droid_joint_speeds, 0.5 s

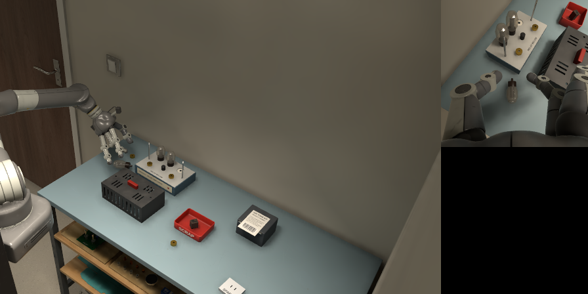R joints -57 85 -75 83 22 65 142, 708 -6 134, 14 -68 -72, -97 -24 4, 51, tips 0 -38 175, 30 121 160, 0 36 178, -30 124 157. Torso joints 873. Base. Camera -629 -861 1272, 77 25 -58, 37 -93 9

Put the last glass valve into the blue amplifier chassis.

[-0.12, 0.46, -0.06, -0.37, -0.39, 0.36, 0.23, 0.66, 0.000, 0.000, 0.000, 0.000, 0.000, 0.000, 0.000, 0.000, 0.000, 0.000, 0.000, 0.000, 0.000, 0.000, 0.000, 0.000]
